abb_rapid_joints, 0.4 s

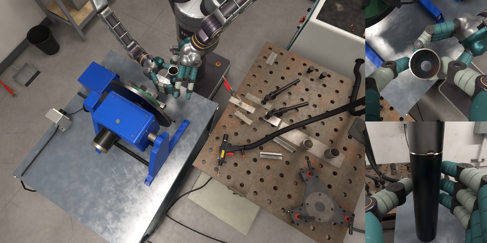R joints 24 65 18 116 83 54 -91, 589 169 1127, 18 98 -1, 98 -18 0, 48, tips 0 -39 232, 37 37 235, 0 37 235, -37 37 235. L joints -102 -18 -100 131 -29 26 63, 586 177 1264, 38 -38 -84, -71 -71 0, 53, tips 0 40 232, 37 -158 212, 0 -41 234, -37 -164 207. Torso joints 255. Camera 1091 591 2332, -25 -20 -95, -53 85 -4
T_ROB_R: MoveAbsJ [24.2,64.5,17.7,116.2,83.2,53.9,-91.3], vmax, fine, tool0;
T_ROB_R: g_MoveTo 47.9;
T_ROB_R: Set_thumb [0.0,-39.1,231.7];
T_ROB_R: Set_index [36.8,37.1,234.7];
T_ROB_R: Set_middle [0.0,37.0,234.5];
T_ROB_R: Set_ring [-36.8,37.0,234.6];
T_ROB_L: MoveAbsJ [-101.7,-17.5,-100.0,130.9,-29.4,25.6,63.0], vmax, fine, tool0;
T_ROB_L: g_MoveTo 52.8;
T_ROB_L: Set_thumb [0.0,39.6,231.8];
T_ROB_L: Set_index [36.8,-158.4,211.8];
T_ROB_L: Set_middle [0.0,-41.5,234.4];
T_ROB_L: Set_ring [-36.8,-164.0,206.9];
Set_torso [255.3];

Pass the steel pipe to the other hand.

T_ROB_R: MoveAbsJ [24.2,64.5,17.8,116.2,83.2,54.0,-91.4], vmax, fine, tool0;
T_ROB_R: g_MoveTo 33.0;
T_ROB_R: Set_thumb [0.0,-17.0,224.7];
T_ROB_R: Set_index [36.9,25.1,231.6];
T_ROB_R: Set_middle [0.0,25.2,231.4];
T_ROB_R: Set_ring [-36.9,25.2,231.4];
T_ROB_L: MoveAbsJ [-101.5,-17.5,-99.9,130.9,-29.4,25.5,62.9], vmax, fine, tool0;
T_ROB_L: g_MoveTo 33.5;
T_ROB_L: Set_thumb [0.0,16.4,223.4];
T_ROB_L: Set_index [36.9,-146.8,220.9];
T_ROB_L: Set_middle [0.0,-5.4,221.8];
T_ROB_L: Set_ring [-36.9,-148.9,219.0];
